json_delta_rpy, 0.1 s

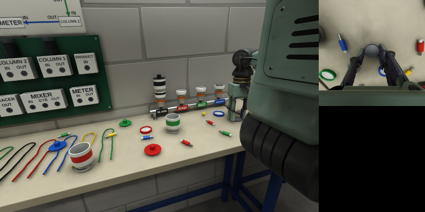R 591 -249 23, 0 0 -100, 19 98 0, 38. Base. Camera 109 229 316, 91 -24 -35, -28 -96 -7

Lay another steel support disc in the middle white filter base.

{"arm": {"position": {"x": 0.0, "y": 0.0, "z": 8.0}, "grip": 0.28}}
